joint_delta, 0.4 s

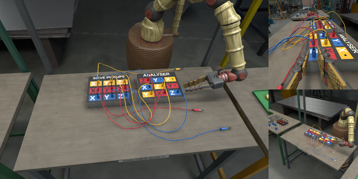R joints -38 39 34 73 -50 95 -27, 540 127 96, 0 -96 -29, -100 0 0, 24. Torso joints 184. Base. Camera 1162 -269 809, -66 10 -75, 11 99 3

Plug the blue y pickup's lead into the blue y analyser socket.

R514438468496576412421500 B500500500
